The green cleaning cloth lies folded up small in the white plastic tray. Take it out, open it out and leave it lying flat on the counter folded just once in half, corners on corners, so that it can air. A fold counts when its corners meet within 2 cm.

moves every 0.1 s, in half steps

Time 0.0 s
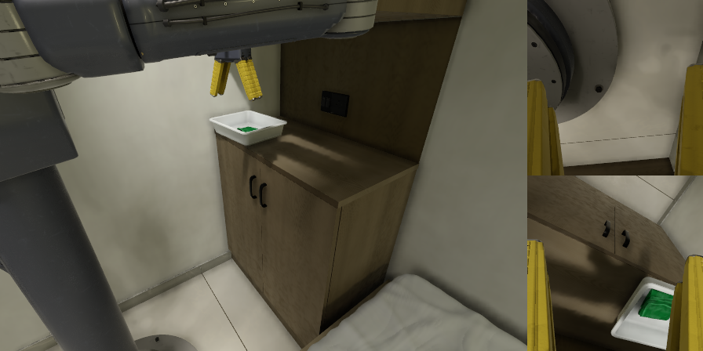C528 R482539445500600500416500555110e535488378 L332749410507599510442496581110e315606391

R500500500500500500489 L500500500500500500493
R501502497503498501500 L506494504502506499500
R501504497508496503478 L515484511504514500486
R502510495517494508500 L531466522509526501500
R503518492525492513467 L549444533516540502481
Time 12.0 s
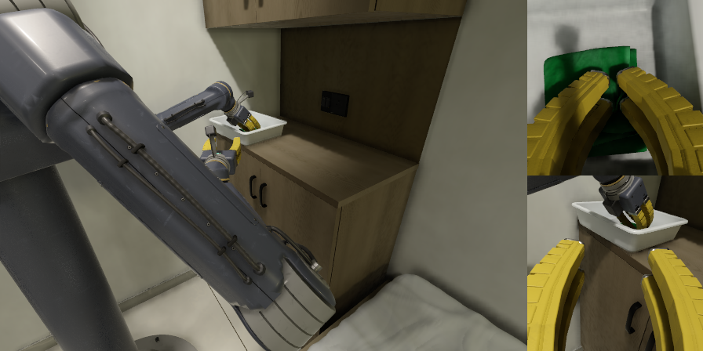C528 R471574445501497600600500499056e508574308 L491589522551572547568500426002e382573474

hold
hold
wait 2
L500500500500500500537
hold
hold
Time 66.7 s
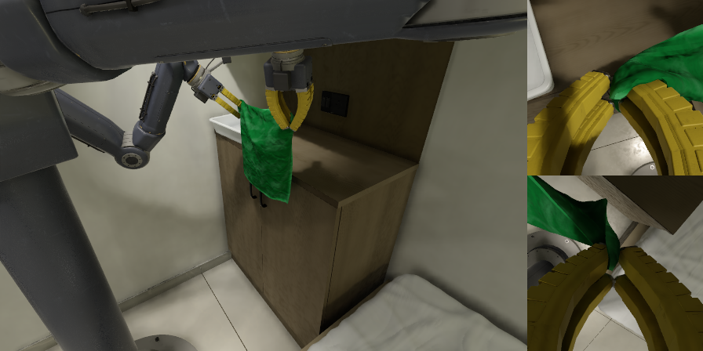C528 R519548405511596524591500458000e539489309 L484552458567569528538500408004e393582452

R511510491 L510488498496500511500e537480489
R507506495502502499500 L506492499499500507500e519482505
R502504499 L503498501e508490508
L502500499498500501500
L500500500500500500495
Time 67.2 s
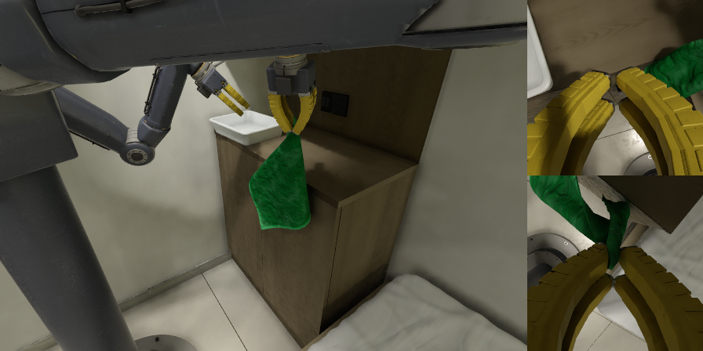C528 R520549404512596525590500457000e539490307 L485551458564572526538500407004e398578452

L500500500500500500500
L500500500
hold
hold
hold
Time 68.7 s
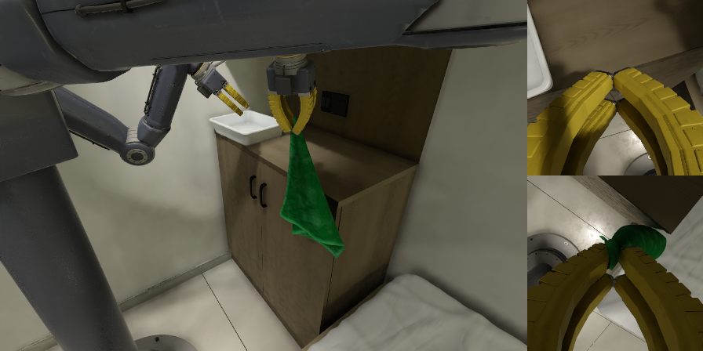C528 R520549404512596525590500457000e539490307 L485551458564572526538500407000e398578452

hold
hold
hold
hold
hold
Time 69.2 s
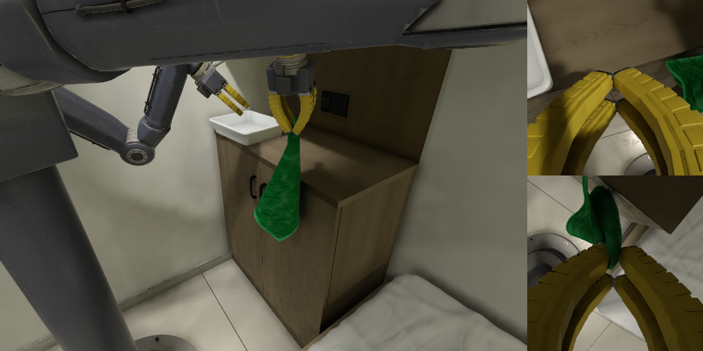C528 R520549404512596525590500457000e539490307 L485551458564572526538500407000e398578452

hold
hold
hold
hold
hold
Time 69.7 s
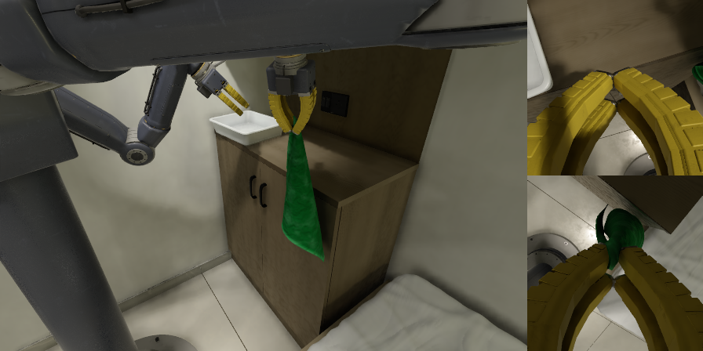C528 R520549404512596525590500457000e539490307 L485551458564572526538500407000e398578452

hold
hold
hold
hold
hold
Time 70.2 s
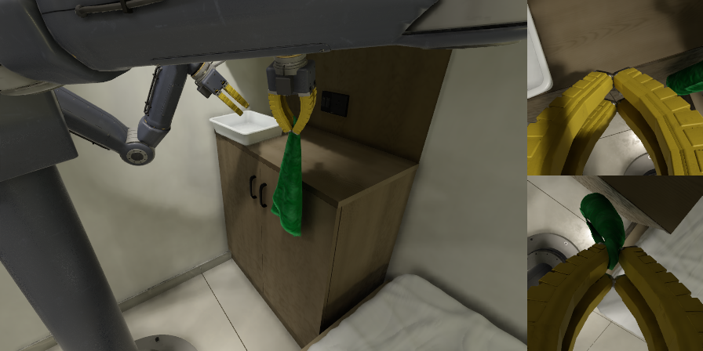C528 R520549404512596525590500457000e539490307 L485551458564572526538500407000e398578452

hold
hold
hold
hold
hold
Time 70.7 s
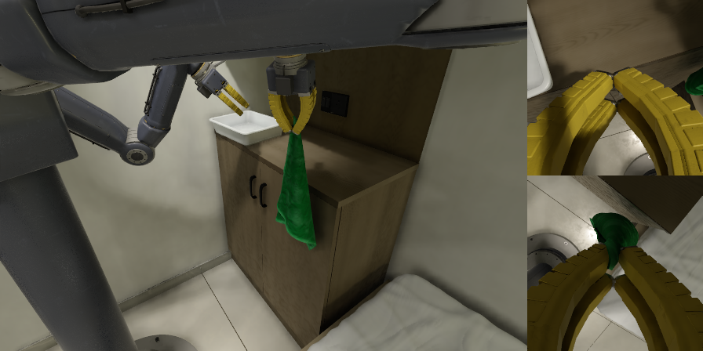C528 R520549404512596525590500457000e539490307 L485551458564572526538500407000e398578452

hold
hold
hold
hold
hold
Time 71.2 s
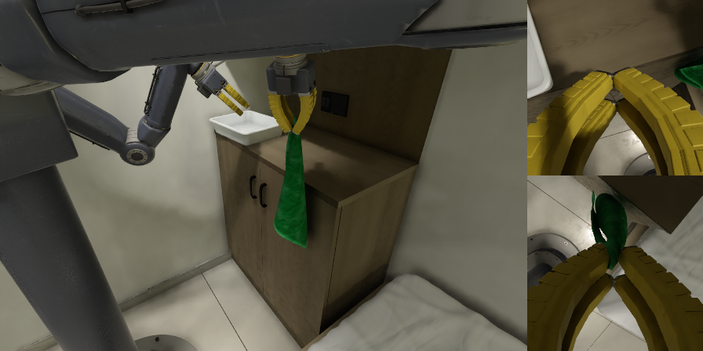C528 R520549404512596525590500457000e539490307 L485551458564572526538500407000e398578452

hold
hold
hold
hold
hold
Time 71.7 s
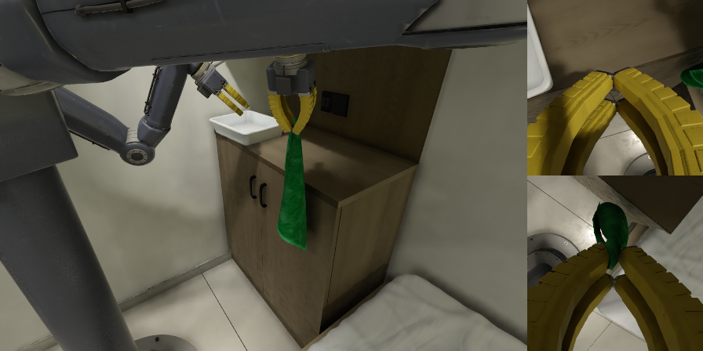C528 R520549404512596525590500457000e539490307 L485551458564572526538500407000e398578452

hold
hold
hold
hold
hold
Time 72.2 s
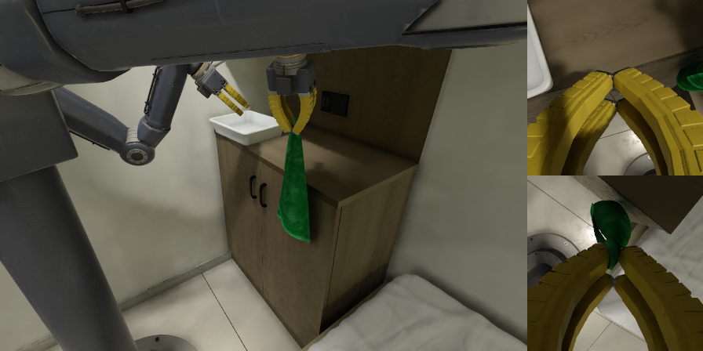C528 R520549404512596525590500457000e539490307 L485551458564572526538500407000e398578452

hold
hold
hold
hold
hold
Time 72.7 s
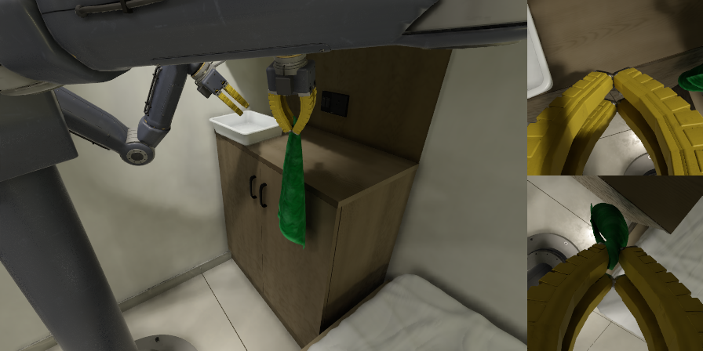C528 R520549404512596525590500457000e539490307 L485551458564572526538500407000e398578452

hold
hold
hold
hold
hold
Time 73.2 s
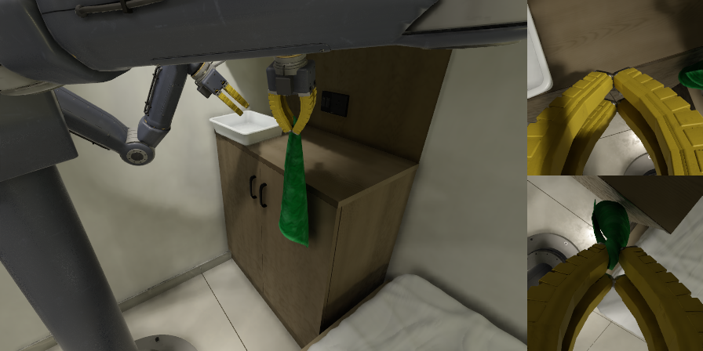C528 R520549404512596525590500457000e539490307 L485551458564572526538500407000e398578452

hold
hold
hold
hold
hold
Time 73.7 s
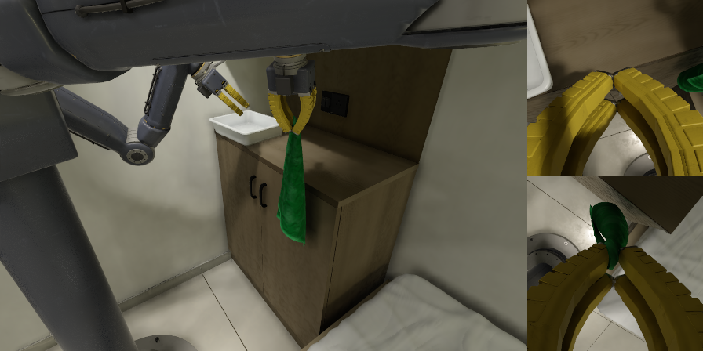C528 R520549404512596525590500457000e539490307 L485551458564572526538500407000e398578452

hold
hold
hold
hold
hold
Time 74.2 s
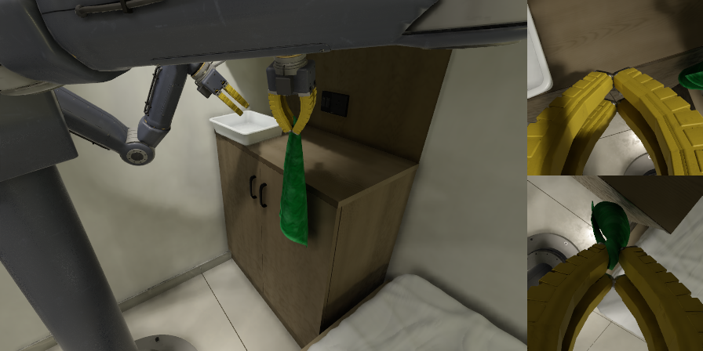C528 R520549404512596525590500457000e539490307 L485551458564572526538500407000e398578452

hold
hold
hold
hold
hold
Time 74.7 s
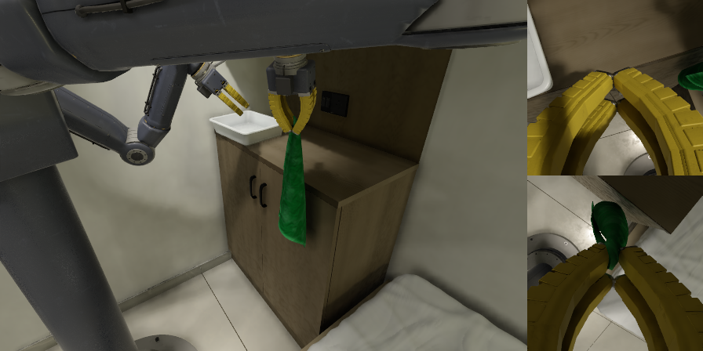C528 R520549404512596525590500457000e539490307 L485551458564572526538500407000e398578452

hold
hold
hold
hold
hold
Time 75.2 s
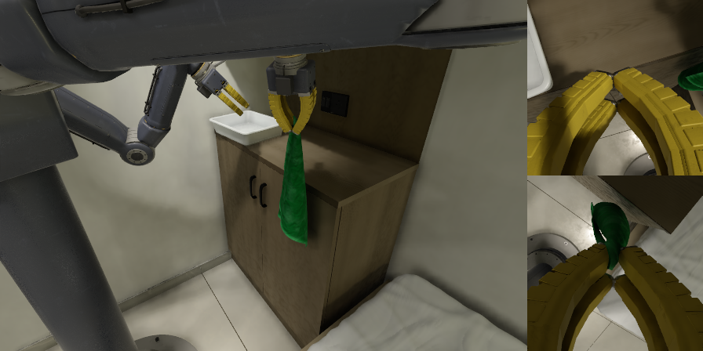C528 R520549404512596525590500457000e539490307 L485551458564572526538500407000e398578452

hold
hold
hold
hold
hold
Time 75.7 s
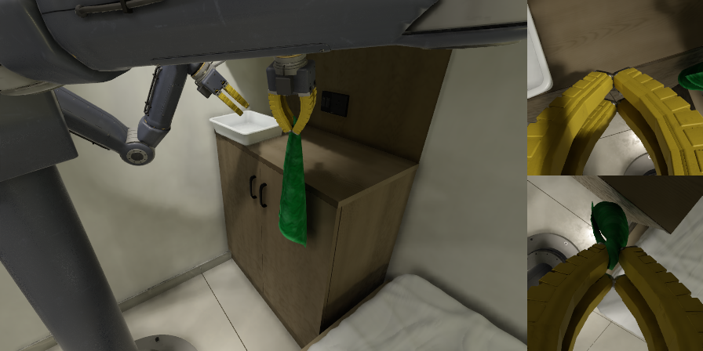C528 R520549404512596525590500457000e539490307 L485551458564572526538500407000e398578452

hold
hold
hold
hold
hold
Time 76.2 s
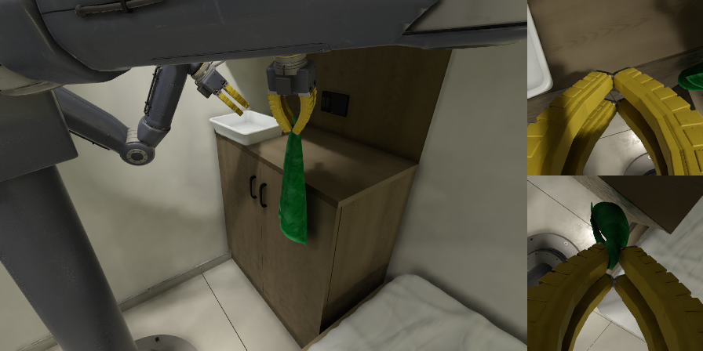C528 R520549404512596525590500457000e539490307 L485551458564572526538500407000e398578452

hold
hold
hold
hold
hold
hold
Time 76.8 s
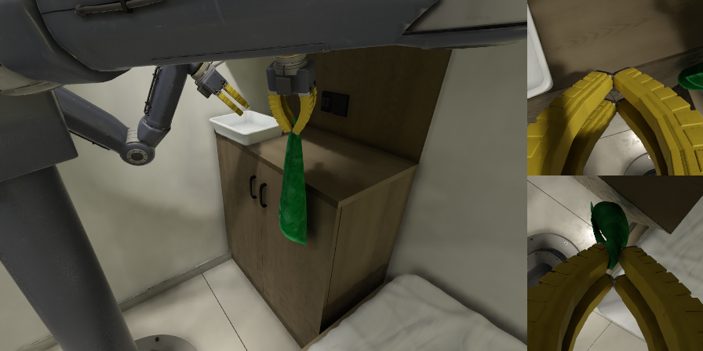C528 R520549404512596525590500457000e539490307 L485551458564572526538500407000e398578452

hold
hold
hold
hold
R497498499500498500500 L498502496500502500511
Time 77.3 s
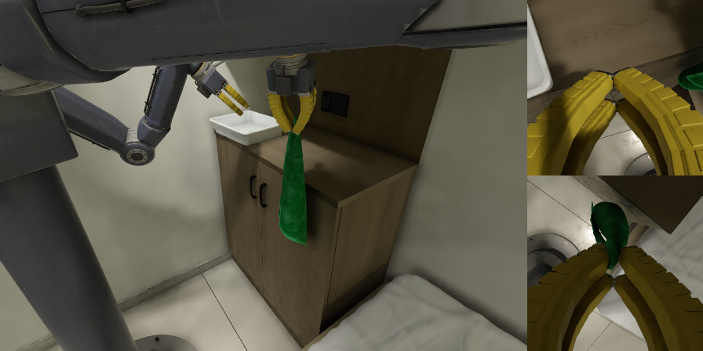C528 R520549404512596525590500457000e539490307 L485551458564572526538500407000e398578452

R497496499500494500500 L497504493499502498521
R495490498498490501500 L492506486497504497500
R492486497498486501500 L488508481496508495532
R488482497497482499500 L485512474495510493500
R485478496496476500500 L481514467494512492528
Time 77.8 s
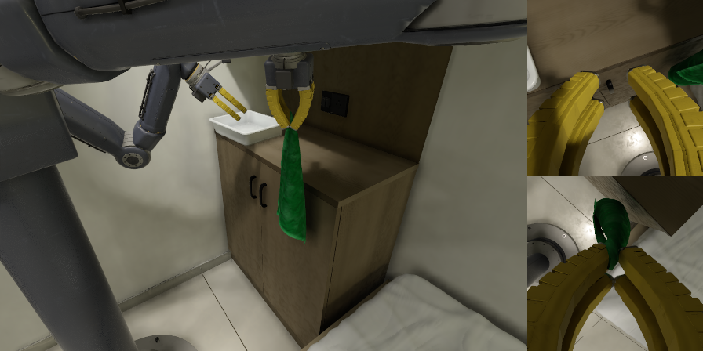C528 R518546404509596525595499469000e538490307 L482553453569570520532496405031e394581452

R482472494496470500500 L478518459493516488500e457532492
R480468493496466502500 L475522452492518486500e447538488
R476464491496462502500 L472524445493518483500e439542485
R476462491496458502500 L470526439492520482500e431544482
R474460489496454502500 L468526435491522480500e424546474
